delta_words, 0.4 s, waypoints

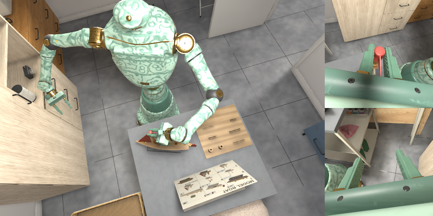R -753 1222 492, 48 62 -63, -80 0 -60, 62. L -142 1060 279, -83 51 21, 25 0 97, 18. Base. Camera 1414, -7 93 37, 100 7 0

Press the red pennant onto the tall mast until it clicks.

R right 0 tipaway 0 L down 14 tipaway 0 close 18 B500501501
